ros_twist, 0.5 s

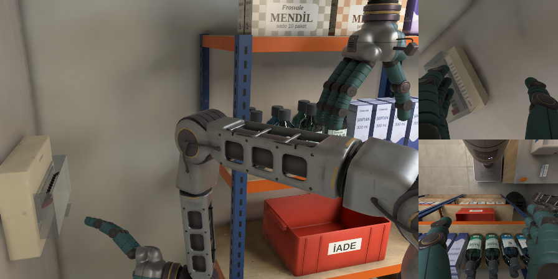R 452 15 1598, 0 0 -100, 0 100 0, 202, tips 0 -119 232, 37 116 235, 0 116 235, -37 116 235. L 621 773 1155, 43 90 6, -49 28 -82, 202, tips 0 119 232, 37 -117 235, 0 -117 235, -37 -117 235. Camera -303 653 1806, 92 -25 -30, -26 -97 0

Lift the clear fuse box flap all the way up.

right_twist: {linear: {x: 0.001, y: 0.001, z: 0.000}, angular: {x: 0.00, y: 0.00, z: 0.00}}
right_gripper: {position: 0.202}
right_thumb: {thumb_x: 0.000, thumb_y: 0.000, thumb_z: 0.000}
right_index: {index_x: 0.000, index_y: 0.000, index_z: 0.000}
right_middle: {middle_x: 0.000, middle_y: 0.000, middle_z: 0.000}
right_ring: {ring_x: 0.000, ring_y: 0.000, ring_z: 0.000}
left_twist: {linear: {x: 0.053, y: 0.117, z: -0.005}, angular: {x: 0.01, y: 0.00, z: 0.00}}
left_gripper: {position: 0.202}
left_thumb: {thumb_x: 0.000, thumb_y: 0.000, thumb_z: 0.000}
left_index: {index_x: 0.000, index_y: 0.000, index_z: 0.000}
left_middle: {middle_x: 0.000, middle_y: 0.000, middle_z: 0.000}
left_ring: {ring_x: 0.000, ring_y: 0.000, ring_z: 0.000}
